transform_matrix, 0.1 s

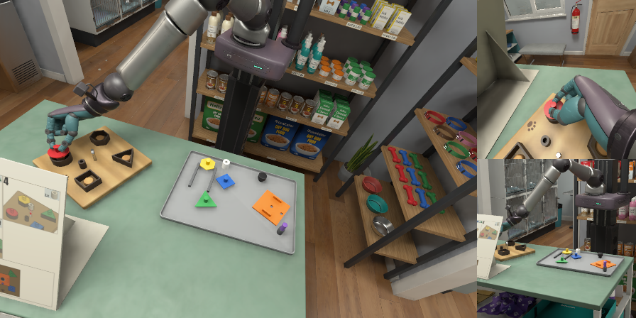R 702 -290 76, 66 9 -74, 14 -99 0, 4, tips 16 33 124, 16 57 125, 6 45 63, -10 43 56, -22 42 51. Base. Camera 997 253 633, -69 -11 -72, -36 91 21
matrix: 0.735 0.137 0.664 0.702 0.100 -0.991 0.094 -0.290 0.671 -0.003 -0.741 0.076; gripper: 0.004; thumb: 0.016 0.033 0.124; index: 0.016 0.057 0.125; middle: 0.006 0.045 0.063; ring: -0.010 0.043 0.056; little: -0.022 0.042 0.051
base: 0.000 0.000 0.000

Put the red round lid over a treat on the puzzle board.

matrix: 0.735 0.137 0.664 0.703 0.100 -0.991 0.094 -0.289 0.671 -0.003 -0.741 0.068; gripper: 0.000; thumb: 0.017 0.044 0.121; index: 0.017 0.047 0.122; middle: 0.006 0.045 0.062; ring: -0.010 0.043 0.055; little: -0.021 0.041 0.052
